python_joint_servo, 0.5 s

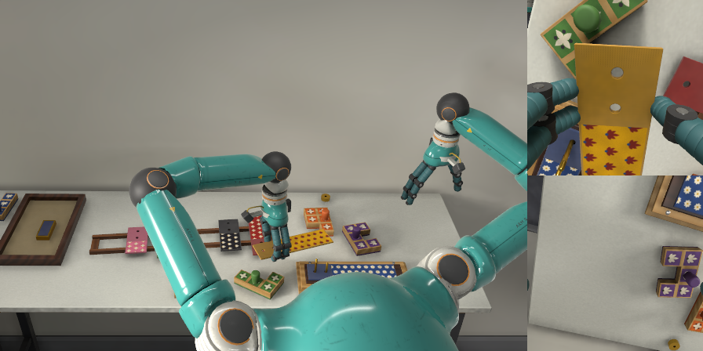R joints 152 112 -84 114 -62 115 129, 378 -392 213, 0 1 -100, 0 100 1, 126, tips 0 -75 146, 12 74 147, -12 74 147. L joints 149 50 -94 106 -62 80 85, 437 12 95, -3 0 -100, 100 4 -3, 51, tips 0 35 145, 12 -34 147, -12 -34 146. Torso joints 293. Base. Camera -578 433 1063, 77 -30 -57, -35 -94 2
right.servo_j([2.658, 1.951, -1.472, 1.985, -1.091, 2.000, 2.255])
right.gripper.move(0.126)
right.move_thumb(0.000, -0.075, 0.146)
right.move_index(0.012, 0.074, 0.147)
right.move_middle(-0.012, 0.074, 0.147)
left.servo_j([2.592, 0.864, -1.643, 1.854, -1.087, 1.388, 1.487])
left.gripper.move(0.051)
left.move_thumb(0.000, 0.035, 0.145)
left.move_index(0.012, -0.034, 0.147)
left.move_middle(-0.012, -0.034, 0.146)
torso.move(0.293)
base.move(0.000, 0.000, 0.000)

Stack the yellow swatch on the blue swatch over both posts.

right.servo_j([2.659, 1.950, -1.471, 1.985, -1.090, 1.999, 2.256])
left.servo_j([2.595, 0.542, -1.544, 1.721, -1.092, 1.383, 1.342])
left.gripper.move(0.037)
left.move_thumb(0.000, 0.022, 0.143)
left.move_index(0.012, -0.023, 0.145)
left.move_middle(-0.012, -0.024, 0.145)
